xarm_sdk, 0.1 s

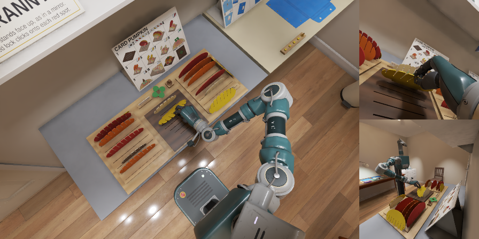R 513 -163 119, 64 13 -75, 76 -8 64, 0, tips 15 41 125, 25 51 126, 6 54 125, -10 42 56, -22 42 51. Base. Camera 271 44 1082, 20 -19 -96, -65 -76 1
arm.set_servo_cartesian([512.7, -162.6, 118.6, 139.6, -8.6, 91.6])
arm.set_gripper_position(0)
arm.move_thumb(15.3, 40.5, 124.6)
arm.move_index(25.0, 51.3, 125.8)
arm.move_middle(6.3, 53.8, 125.1)
arm.move_ring(-9.7, 42.4, 56.1)
arm.move_little(-22.1, 41.7, 50.9)
base.move(0.0, 0.0, 0.0)

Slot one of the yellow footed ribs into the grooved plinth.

arm.set_servo_cartesian([520.6, -160.2, 117.1, 139.6, -8.0, 89.6])
arm.move_thumb(18.9, 56.6, 118.6)
arm.move_index(21.9, 42.2, 122.2)
arm.move_middle(5.6, 46.3, 121.4)
arm.move_ring(-9.8, 41.9, 56.5)
arm.move_little(-21.6, 41.9, 51.3)
